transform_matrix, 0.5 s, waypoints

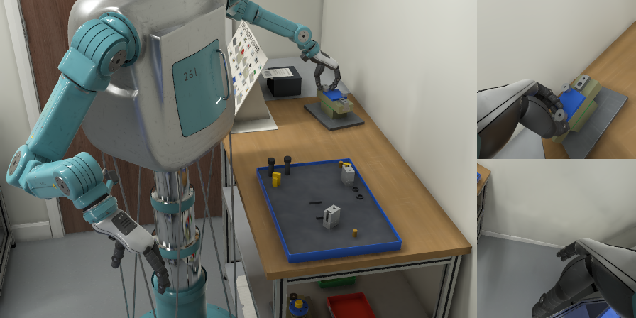R 287 -482 1093, 0 0 -100, 100 0 0, 96, tips 15 -12 123, 21 106 124, 4 106 125. L 143 740 961, -1 0 -100, -77 -64 1, 27, tips 15 -25 125, 24 -67 125, 7 -67 126. Base. Camera 910 -1150 1888, -44 73 -52, 86 51 -1
right matrix: 0.000 1.000 0.000 0.287 1.000 0.000 0.000 -0.482 0.000 0.000 -1.000 1.093; gripper: 0.096; thumb: 0.015 -0.012 0.123; index: 0.021 0.106 0.124; middle: 0.004 0.106 0.125
left matrix: 0.635 -0.772 -0.012 0.143 -0.772 -0.635 0.001 0.740 -0.009 0.009 -1.000 0.961; gripper: 0.027; thumb: 0.015 -0.025 0.125; index: 0.024 -0.067 0.125; middle: 0.007 -0.067 0.126
base: 0.000 0.000 0.000

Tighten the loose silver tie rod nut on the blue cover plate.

left matrix: 0.962 -0.271 -0.004 0.144 -0.271 -0.962 -0.002 0.740 -0.004 0.003 -1.000 0.961; gripper: 0.028; thumb: 0.016 -0.026 0.125; index: 0.024 -0.068 0.125; middle: 0.007 -0.069 0.125
